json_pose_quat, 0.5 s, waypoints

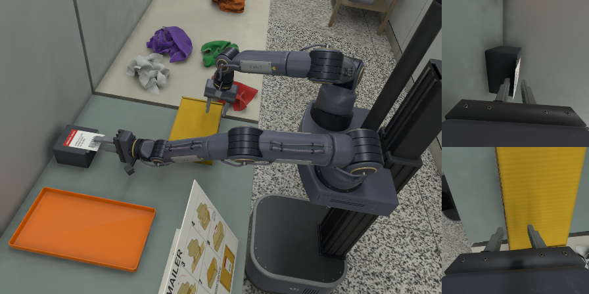R 501 -52 109, 7 0 -100, 100 1 7, 52. L 862 171 77, 99 -10 -14, 14 -1 99, 24. Base. Camera 451 915 958, 1 -68 -73, -98 -13 11
{"right": {"position": [0.501, -0.052, 0.109], "rotation": [0.025, 0.703, 0.711, 0.026], "gripper": 0.052}, "left": {"position": [0.862, 0.171, 0.077], "rotation": [0.486, 0.558, 0.508, 0.440], "gripper": 0.024}, "base": [0.000, 0.000, 0.000]}

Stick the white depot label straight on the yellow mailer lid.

{"left": {"position": [0.863, 0.171, 0.077], "gripper": 0.000}}
